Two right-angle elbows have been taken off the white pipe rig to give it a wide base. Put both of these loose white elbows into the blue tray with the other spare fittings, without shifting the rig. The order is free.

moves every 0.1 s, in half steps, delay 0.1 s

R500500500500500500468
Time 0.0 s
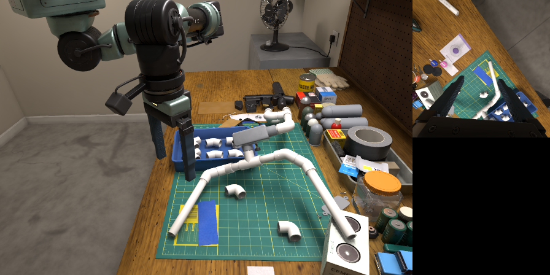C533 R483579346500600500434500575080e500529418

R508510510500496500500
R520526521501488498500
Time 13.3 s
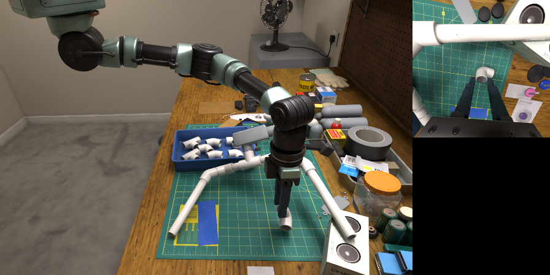C533 R537618359500600499504499400024e499550426

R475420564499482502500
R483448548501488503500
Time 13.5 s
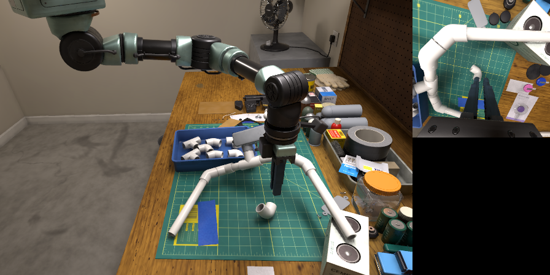C533 R534609366501600499510499401000e497548434

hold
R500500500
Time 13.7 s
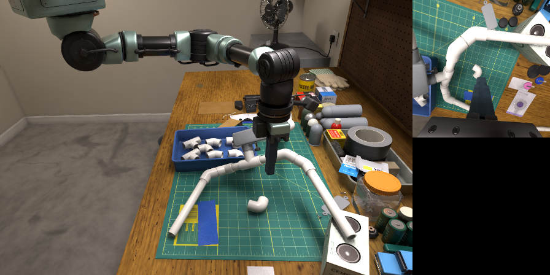C533 R533604370500600499514499401000e497546436

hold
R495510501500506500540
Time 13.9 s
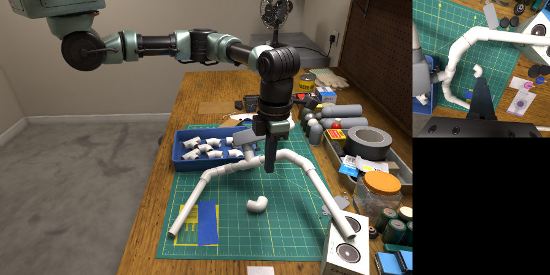C533 R533604370500600500514500401000e497546436

R485528505500516500540
R481540505500526500540
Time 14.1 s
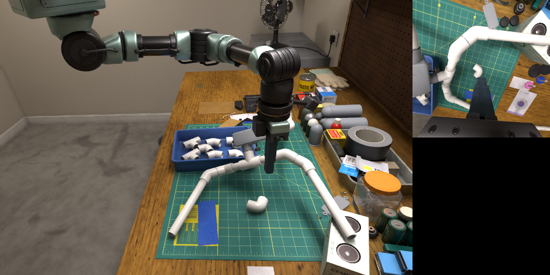C533 R532606370500600500510500401009e497548437

R482540503500532500532
R481538505500534500500
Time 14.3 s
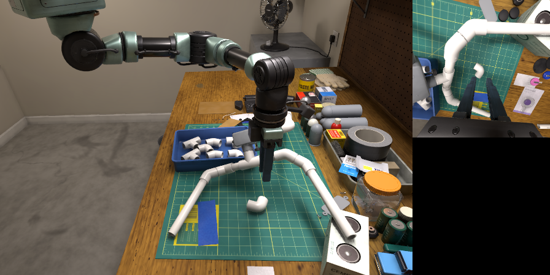C533 R530611371500600500499500400038e496550438

R482538503498534499500
R484538504500536500500
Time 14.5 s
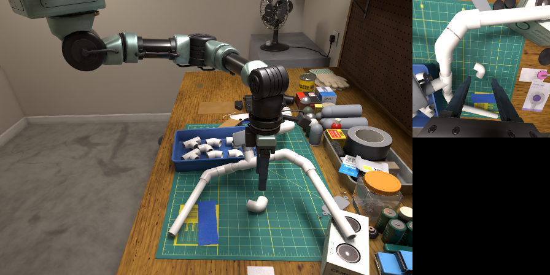C533 R528615371500600500486500401048e495552440

R484540504500534500500
R486544503500530500500
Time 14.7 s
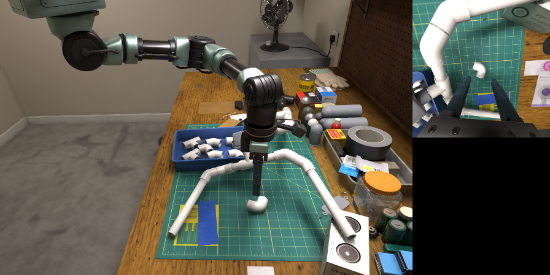C533 R526619372500600500472500404048e494554440

R486546503500524500500
R492534502500516500500
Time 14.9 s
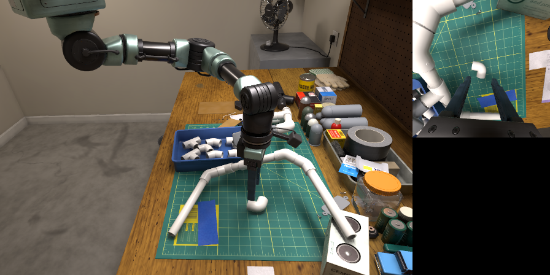C533 R524625372500600500462500408048e494556441

R497514501
hold
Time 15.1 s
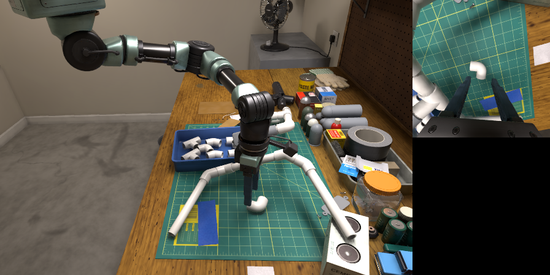C533 R524628372500600500457500410048e494556441

hold
R500514500500498500500
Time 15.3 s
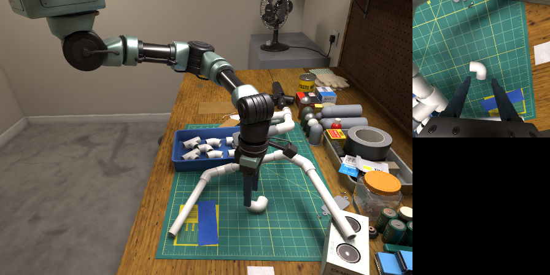C533 R524628372500600500457500409048e493556441

R500530500
R500536500501498498500
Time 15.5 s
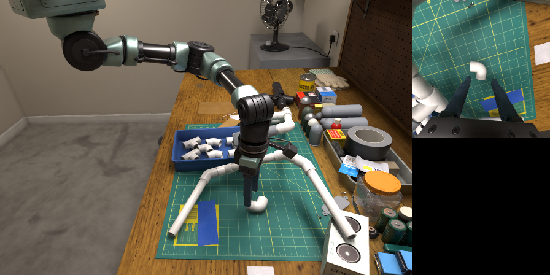C533 R523630372500600500458500409048e493558441

R500536500
R498530499
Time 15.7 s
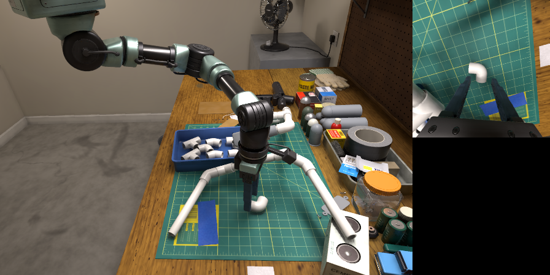C533 R523634372500600501459501409048e493560440

R500522500
R500512500
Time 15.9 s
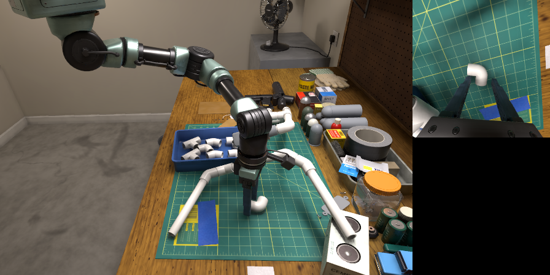C533 R523637372500600500459501409048e493561440

hold
hold
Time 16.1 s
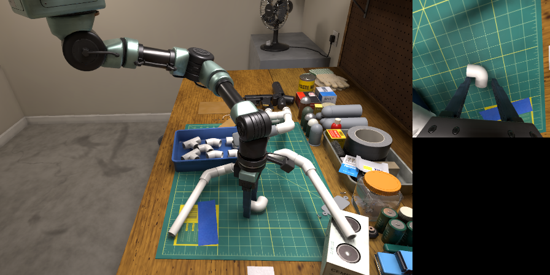C533 R523638372500600501459501409048e493561440

hold
R500500500500500500460
R500500500500500500460
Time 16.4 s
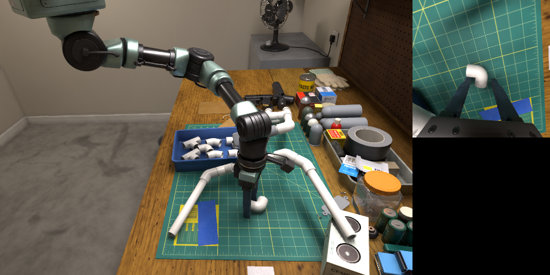C533 R523638372500600500459501409048e493561440

R500500500500500500460
hold
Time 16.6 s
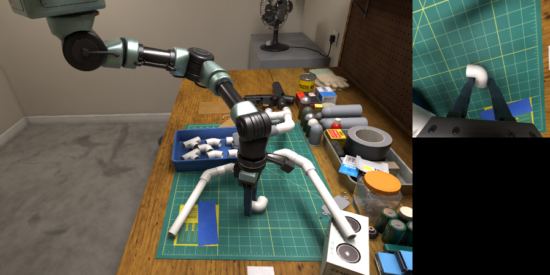C533 R523638372500600501459501409027e493561440

hold
hold
R500486500
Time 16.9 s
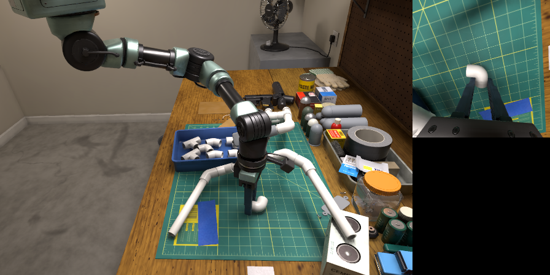C533 R523638372500600501459501409027e493561440

R500462500
R501438503500502500500
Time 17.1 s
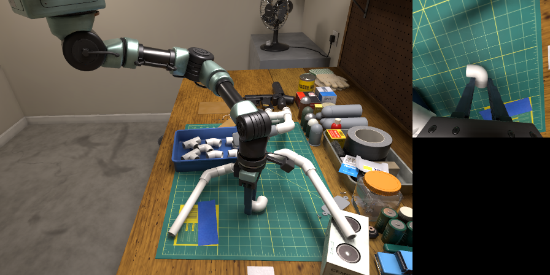C533 R523636372501600500459501409027e493559440

R499416506500504500500
R496404514502508501500e503458518
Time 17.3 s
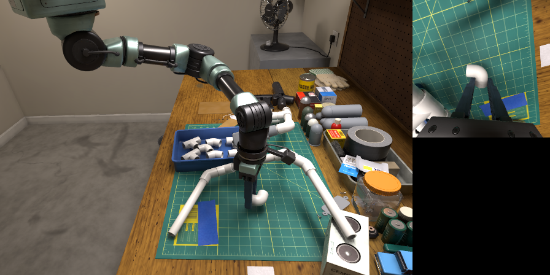C533 R523628373501600500458501409027e494555442

R494400522502510501500
R492402533501512503500
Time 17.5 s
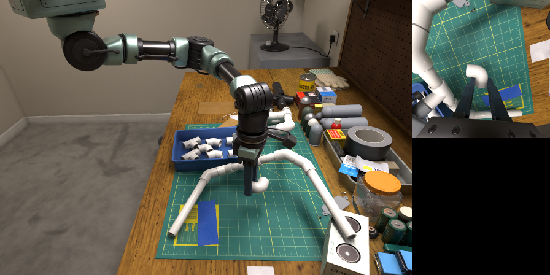C533 R523614375501600501454501411027e494550445

R490404543499514502500
R487412553499514502500
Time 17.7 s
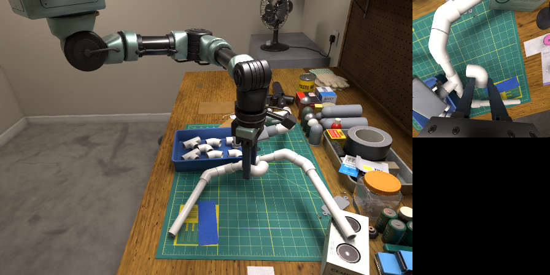C533 R522606378501600500450501413027e492544449

R484420565502516501500
R482434576502516501500
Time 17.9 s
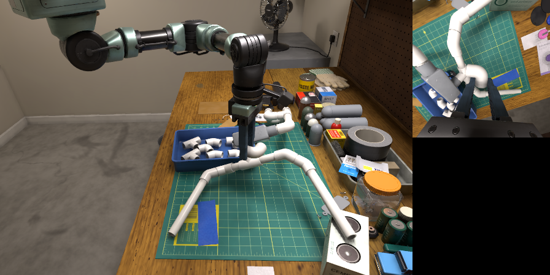C533 R520596385501600500445500416027e489540455

R480450586501516503500e449456568
R478470594501516503500
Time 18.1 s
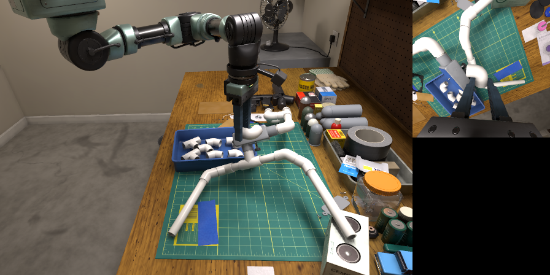C533 R518589394501600500440501420027e483535463

R476494598500518500500
R476518598500518500500
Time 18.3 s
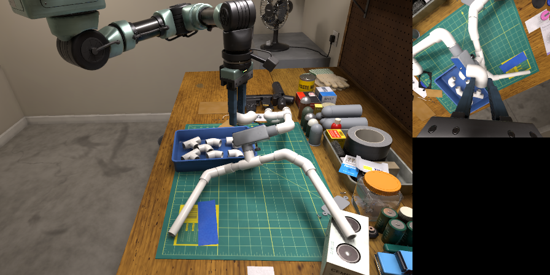C533 R516586405500600500435500424027e475535471

R478540594502516501500
R480556586502516501500
